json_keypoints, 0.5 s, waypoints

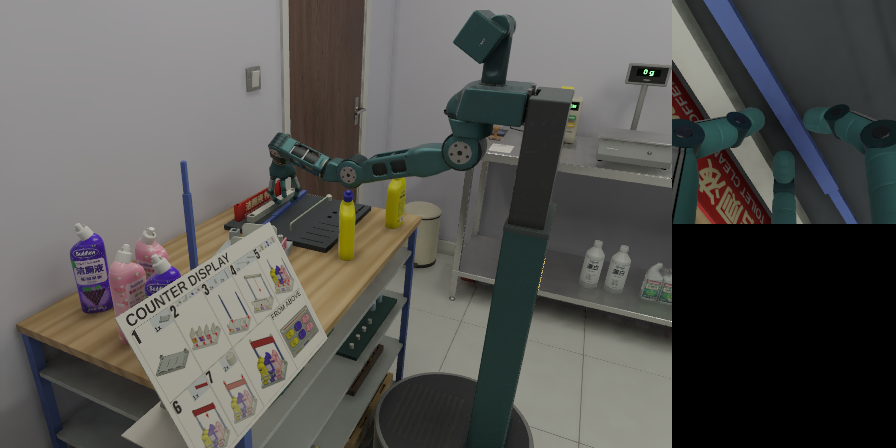R 707 -89 64, 1 -14 -99, -58 80 -12, 37, tips 0 -27 153, 23 13 152, -23 13 153. Base. Camera -178 1353 718, 39 -83 -41, -90 -44 2
{"arm": {"points": [705.1, -72.0, 182.7, 723.2, -112.0, 67.4, 690.4, -66.4, 60.4], "thumb": [0.0, -26.5, 152.5], "index": [23.0, 13.3, 152.2], "middle": [-23.2, 13.4, 152.7]}, "base": [0.0, 0.0, 0.000]}

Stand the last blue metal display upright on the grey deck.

{"arm": {"points": [707.9, -71.4, 156.6, 726.2, -111.2, 41.3, 693.0, -66.0, 34.3], "thumb": [0.0, -26.7, 152.8], "index": [22.7, 13.6, 152.2], "middle": [-23.7, 13.4, 152.5]}, "base": [-0.2, 0.0, 0.000]}
